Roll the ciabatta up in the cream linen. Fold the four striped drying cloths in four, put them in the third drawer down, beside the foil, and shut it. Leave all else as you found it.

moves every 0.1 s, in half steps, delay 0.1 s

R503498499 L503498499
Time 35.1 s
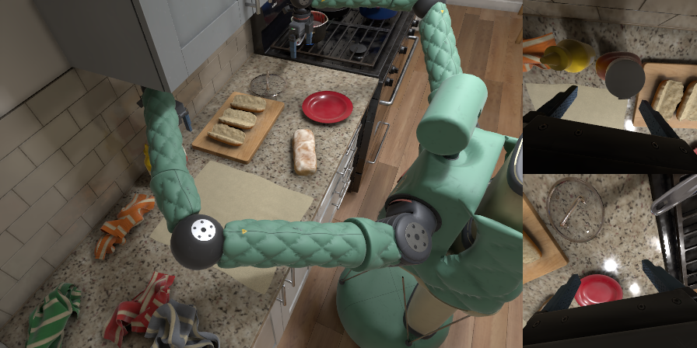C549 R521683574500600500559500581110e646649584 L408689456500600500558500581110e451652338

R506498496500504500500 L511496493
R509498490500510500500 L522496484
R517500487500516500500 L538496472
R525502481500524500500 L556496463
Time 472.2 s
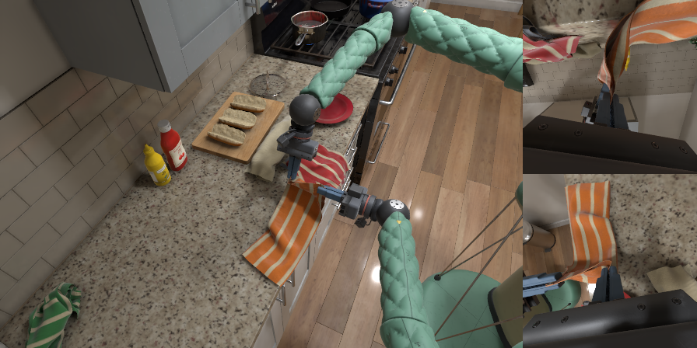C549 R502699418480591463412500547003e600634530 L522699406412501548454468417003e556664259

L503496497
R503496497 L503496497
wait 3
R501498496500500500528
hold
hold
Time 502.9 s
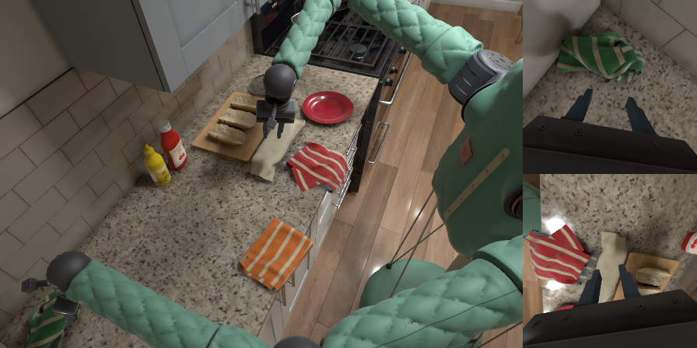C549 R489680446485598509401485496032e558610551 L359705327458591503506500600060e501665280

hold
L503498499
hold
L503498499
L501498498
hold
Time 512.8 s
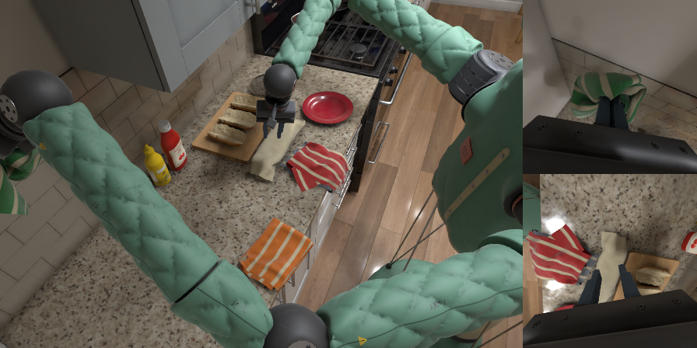C549 R489680446485598509401485496032e558610551 L365592359418553520523500597004e499625281

hold
hold
hold
hold
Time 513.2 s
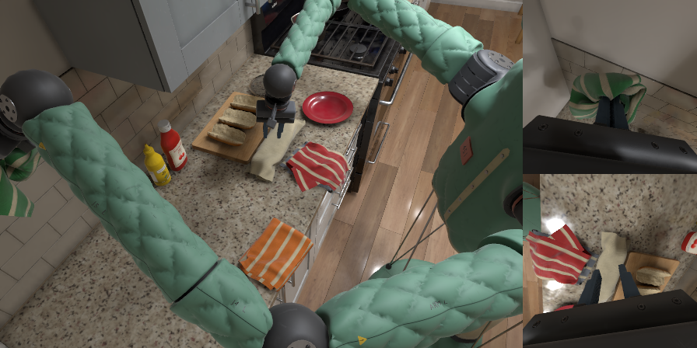C549 R489680446485598509401485496032e558610551 L365592359418553520523500597004e499625281

hold
B497501500
B488503500
B475505500
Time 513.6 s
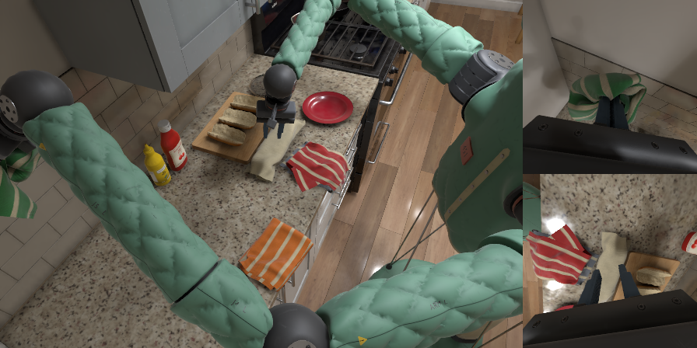C549 R490681446485599509401485496032e560610550 L366593359418553520523500597004e501625280

B463507500
B452510501
B444510502
B440511502
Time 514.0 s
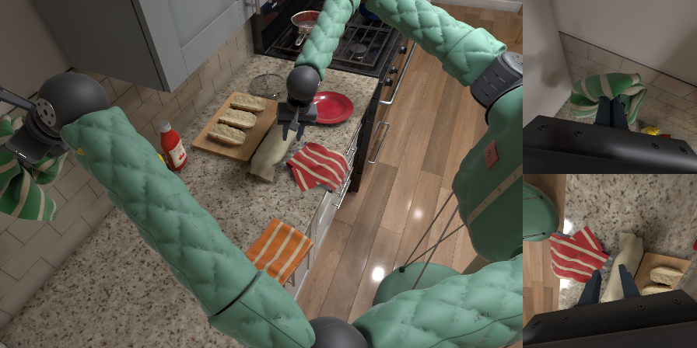C549 R510680439485598509401485496032e579609545 L387591352417553520523500597004e521625273

B440513500
B444513498
B448512499
B456510499
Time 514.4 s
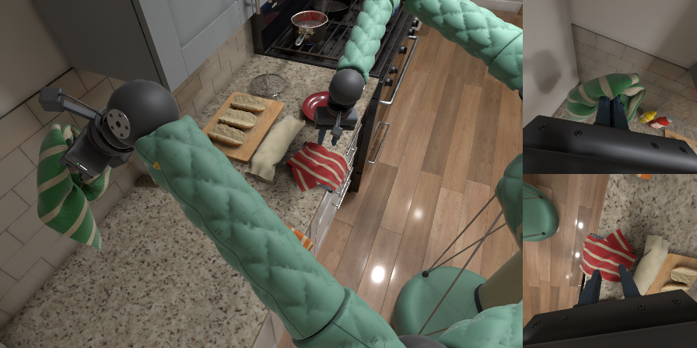C549 R535680433485598509401485496032e603610537 L412592346418553520523500597004e544625268

B468507500
B480504500
hold
hold
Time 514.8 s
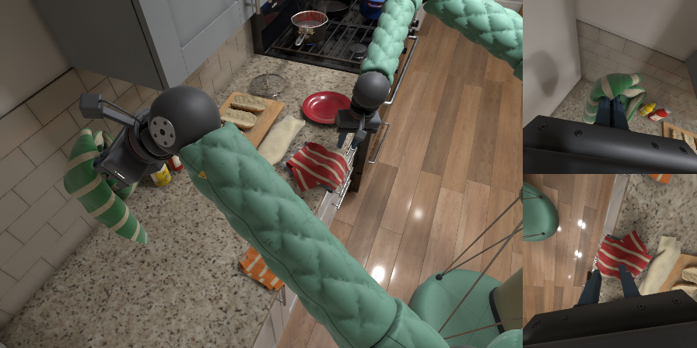C549 R544680430484598509401485496032e613610535 L421592342418553520523499597004e554625266

hold
hold
hold
hold
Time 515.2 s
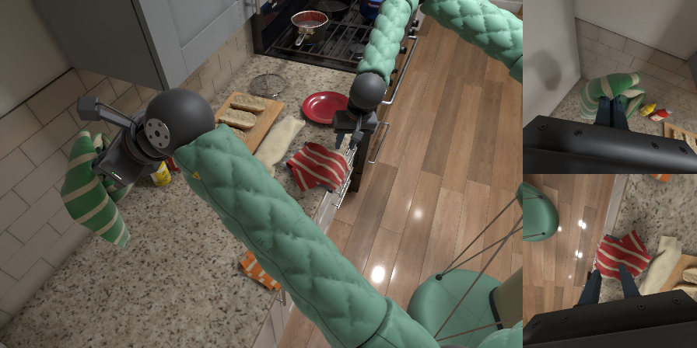C549 R543681430485598509401485496032e613610535 L420593343418553520523500597004e554625265

hold
hold
hold
R501498498 L501500498
